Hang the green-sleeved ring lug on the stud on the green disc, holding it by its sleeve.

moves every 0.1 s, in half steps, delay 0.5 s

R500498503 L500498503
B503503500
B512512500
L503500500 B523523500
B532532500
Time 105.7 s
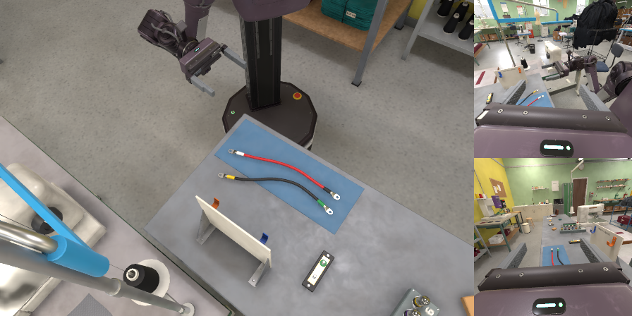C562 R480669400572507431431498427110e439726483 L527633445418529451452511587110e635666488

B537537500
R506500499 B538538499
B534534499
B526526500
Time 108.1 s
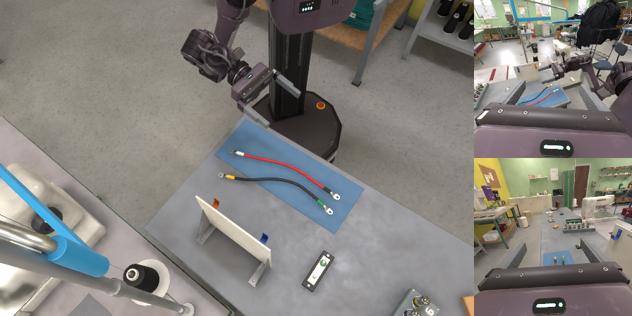C562 R514673377571516432431499428110e460723464 L557633426418529451453511587110e665666469

R540556445524502524486e508436402
R539560450526504523500e520436406
R535562452526504523487e530438417
R529566459523504523500e538448428
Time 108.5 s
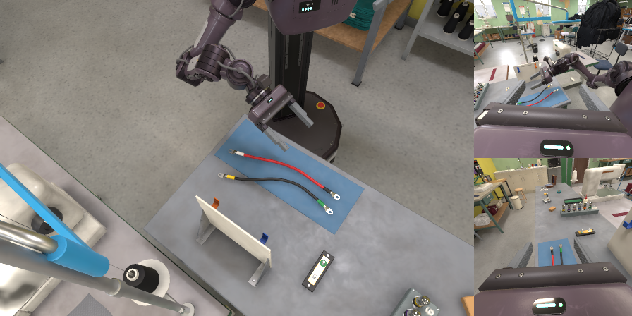C562 R523686364565539435429500429084e444710450 L557633426418529451452511587110e665666469

R526564467521502522500e540456440
R518560476519502518500e540468452
R515552481516502515500e538474461
R513542487513502513500e535478469
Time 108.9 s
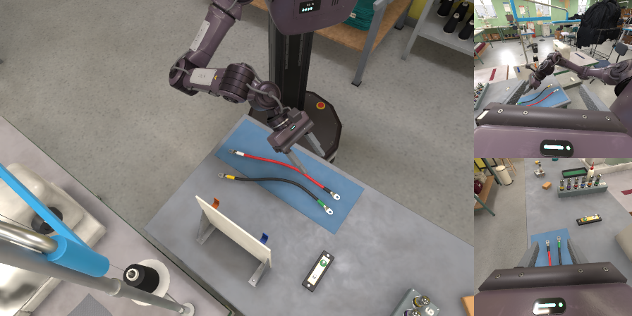C562 R533701351553564445427501431051e444695430 L557633426418529451452511587110e665665469

R510532490510502510500e531484476
R505520494505500507500
R502512497502500504500
R500504500502500501500
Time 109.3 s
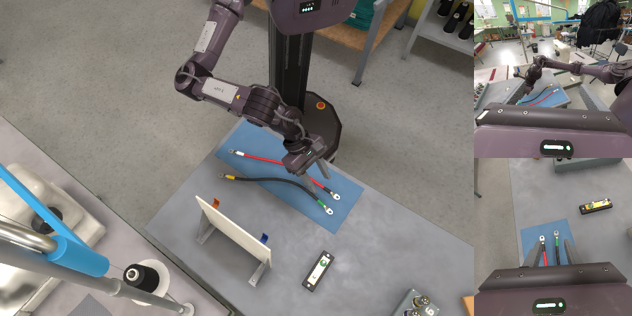C562 R537714344542578454426501433045e452686417 L557633426418529451452511587110e665665469

hold
hold
hold
hold
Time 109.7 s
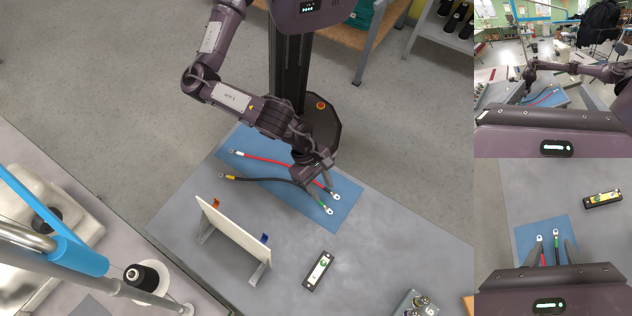C562 R539722340535585460425500433045e458682412 L557633426418529451452511587110e665665469

hold
hold
R499498504
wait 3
R501514496500502500479
R502530491
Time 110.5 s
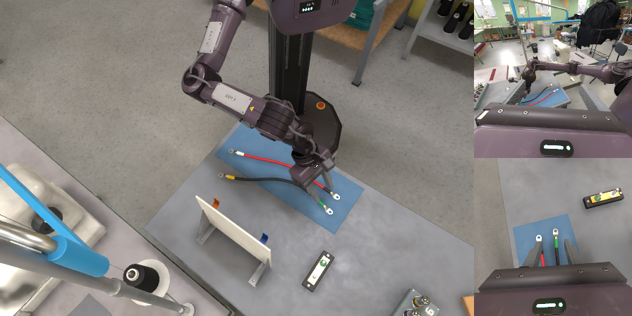C562 R540723340535585461425500433045e459682412 L557633426418529451453511587110e665665469

R503538490500502500500
R500538490
R499534494
R500526500
R500518503
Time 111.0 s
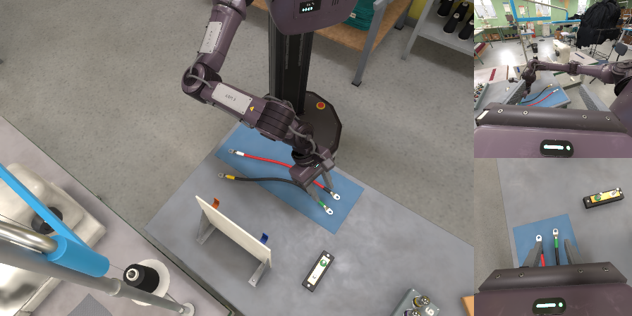C562 R540724340535585460425500434045e459683412 L557633426418529451453511587110e665665469

R499512502
hold
R499500502
hold
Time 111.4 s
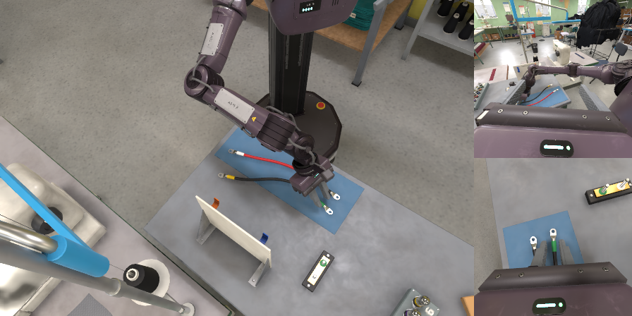C562 R540732338534585460424500435024e460685413 L557633426418529451452511587110e665665469

hold
hold
R500498503500500500476
hold
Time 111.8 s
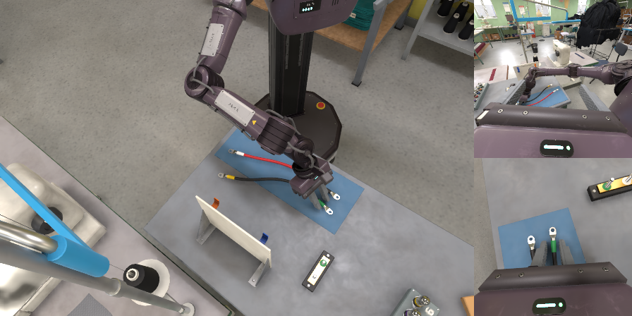C562 R540736338535585460424500435024e460686413 L557633426418529451453511587110e665665469

R499498502
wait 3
R500490500
R498474496
R496458489
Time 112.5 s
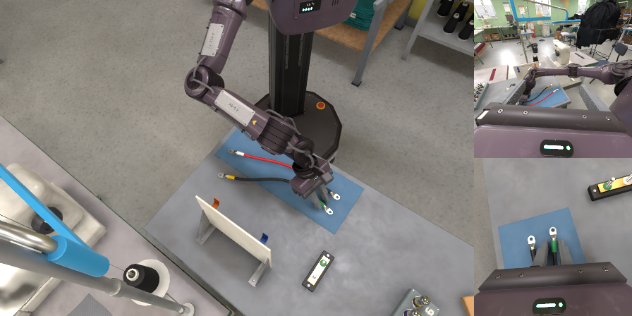C562 R540736338535585460424500435013e460686413 L557633426418529451453511587110e665665469

R494448482500502500500
R492454471502506501500
R490466457502510501500
R489482446502514501500
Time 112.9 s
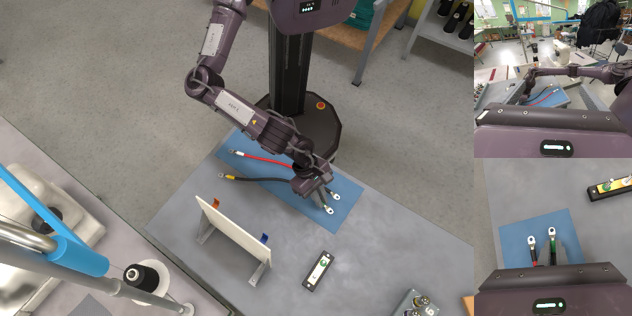C562 R540735337534585460424500434009e460686413 L557633426418529451453511587110e665665469

R484494436500518503500
R482500438500518503500
R483500444502518501500
R485498450502516501500
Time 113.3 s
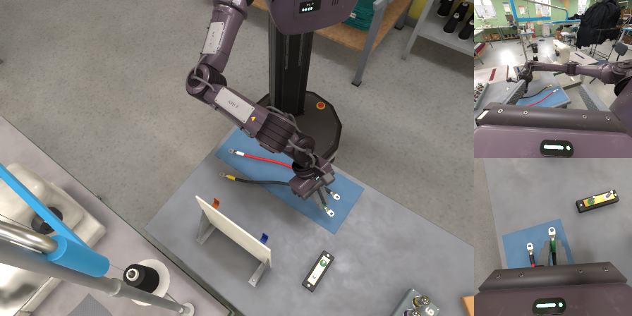C562 R539725332533585460422500437009e462681410 L557633426418529451452511587110e665665469

R488498460500512503500
R491498473500508503500
R494498482500506500500
R496498492
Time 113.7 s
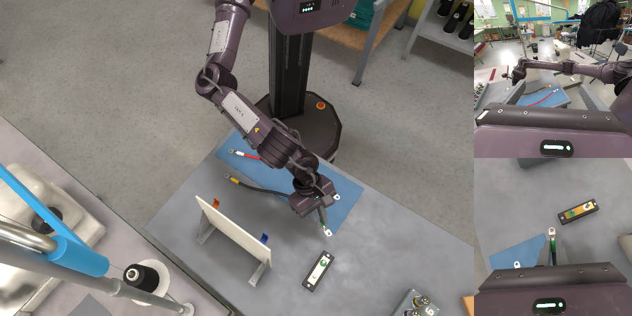C562 R535724318527587458415500447009e470676405 L557633426418529451452511587110e665665469

hold
hold
hold
hold
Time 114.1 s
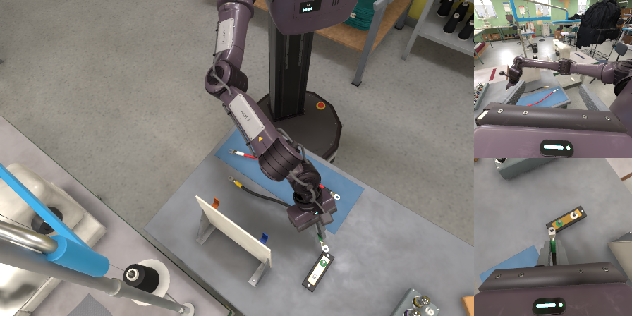C562 R533725310522587457411500454009e477672402 L557633426418529451452511587110e665665469

hold
R496500492502500501500
R495502481
R496504479
R496504482
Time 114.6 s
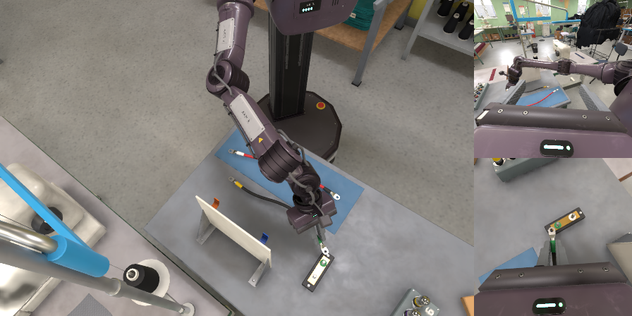C562 R533725308522587456411500455009e478671402 L557633426418529451453511587110e665665469

R496504489
R497504498500500500500
R496502502
hold
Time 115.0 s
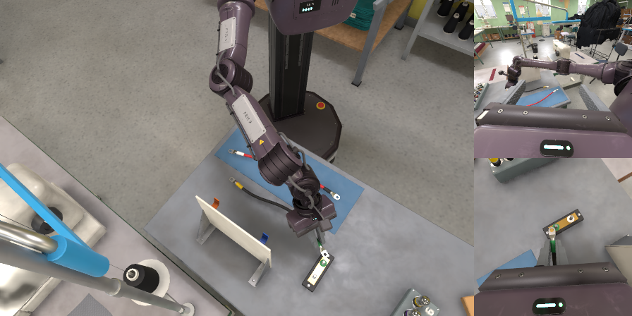C562 R532725306522588457411500455009e481669401 L557633426418529451452511587110e665665469

hold
hold
hold
hold
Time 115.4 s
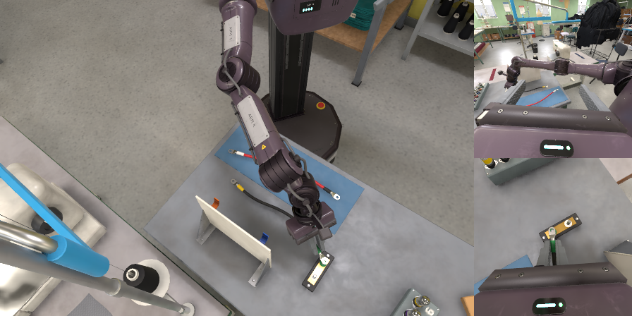C562 R532727302521588457411500455009e485667401 L557633426418529451452511587110e665665469

hold
R498498506
hold
R498498506
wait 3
R498498506
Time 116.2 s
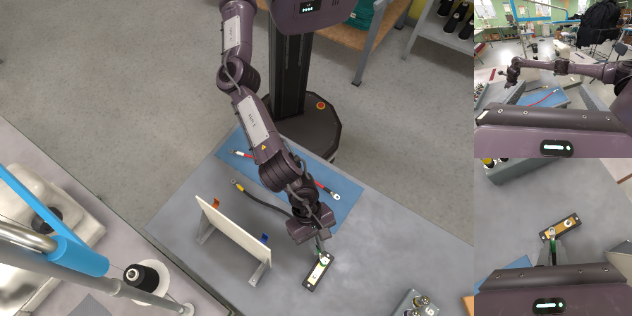C562 R532727302521588457411500455009e485667401 L557633426418529451453511587110e665665469

hold
R498502506
R499506504
R499508504
R499508504
R498510506
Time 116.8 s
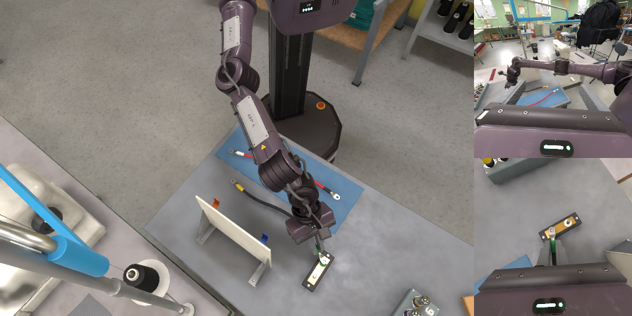C562 R532727303521588457411500455009e485668401 L557633426418529451453511587110e665665469

R498510506
R498508506
R498508506
R498508506
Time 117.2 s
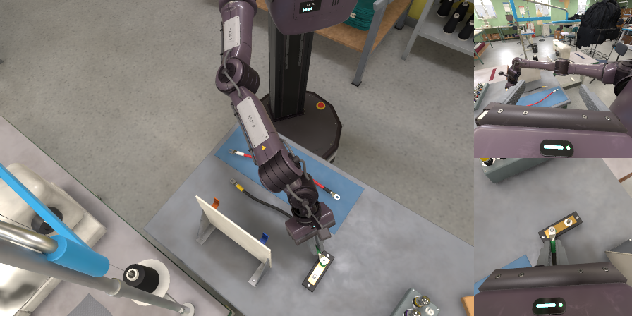C562 R532729303521588457411500455009e485668401 L557633426418529451453511587110e665665469

R498506506
hold
hold
hold
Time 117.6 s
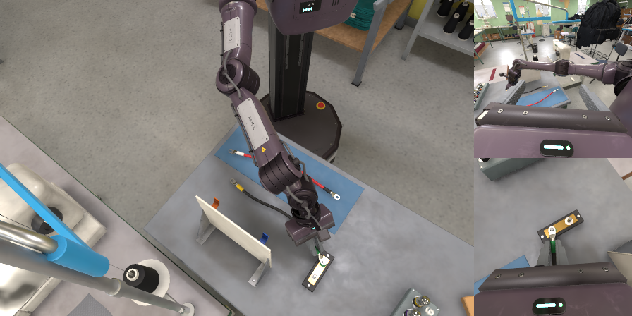C562 R532731303522588457411500455009e485670401 L557633426418529451452511587110e665665469

R499498504500500500512
hold
hold
hold
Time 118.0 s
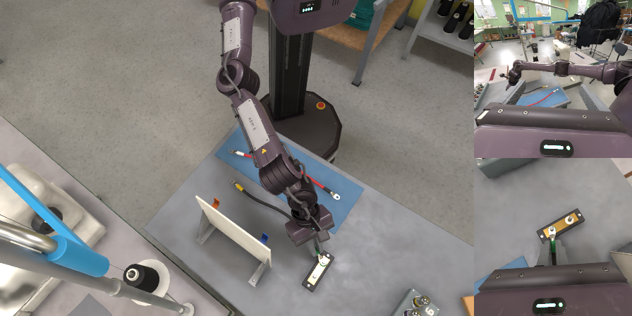C562 R532732303521588457411500455009e485670401 L557633426418529451452511587110e665665469

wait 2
R498496506
R497482508
R497466508
R495448509
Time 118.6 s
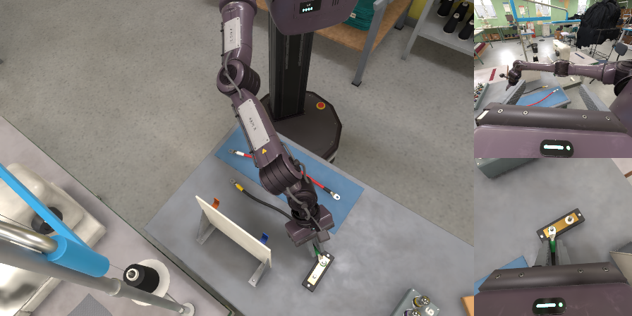C562 R532733303521588457411500455021e485670401 L557633426418529451453511587110e665665469

R496438512498500499500
R495434509497500498500
R497434508497500498500
R497444508496500499500
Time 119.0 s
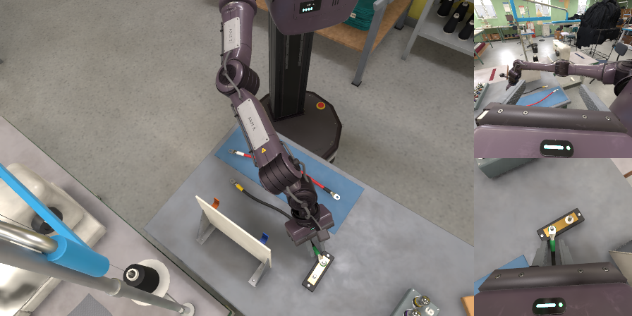C562 R532731303521588457411500455021e484670401 L557633426418529451453511587110e665665469

R497454508496500499500
R498464506
R499474504498500499500
R499488504
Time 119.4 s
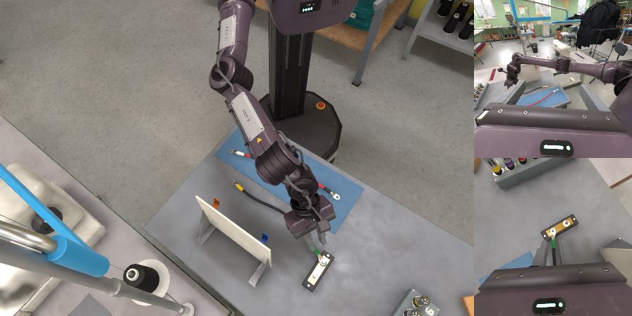C562 R531719304522587456411500455021e480666401 L557633426418529451453511587110e665665469

hold
hold
hold
hold
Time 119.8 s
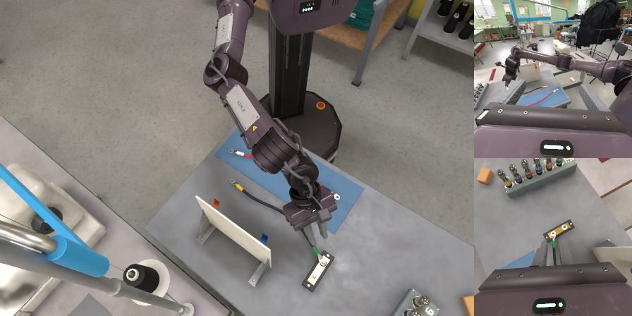C562 R530709305523585453411500455021e478663401 L557633426418529451453511587110e665665469

hold
hold
hold
hold
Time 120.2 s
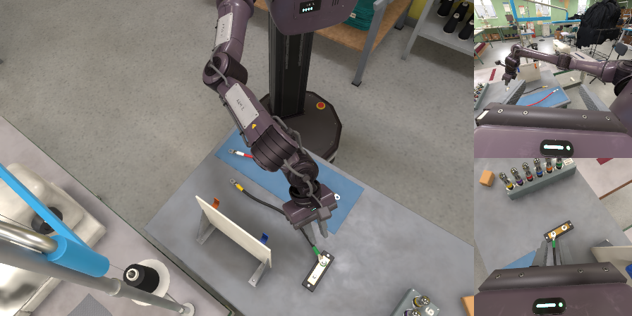C562 R530707305523585453411500455021e477663401 L557633426418529451453511587110e665665469

hold
hold
hold
hold
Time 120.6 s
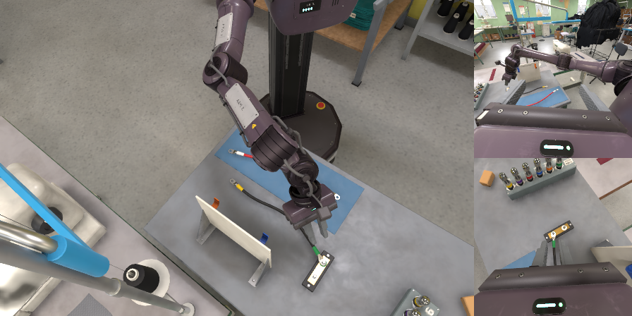C562 R530707305523585453411500455021e477663401 L557633426418529451453511587110e665665469

hold
hold
hold
hold
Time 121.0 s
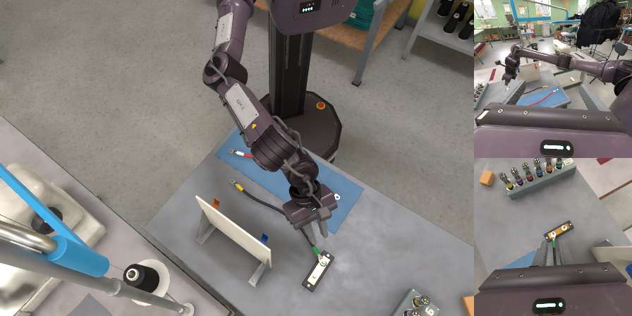C562 R530707305523585453411500455021e477663401 L557633426418529451453511587110e665665469

done
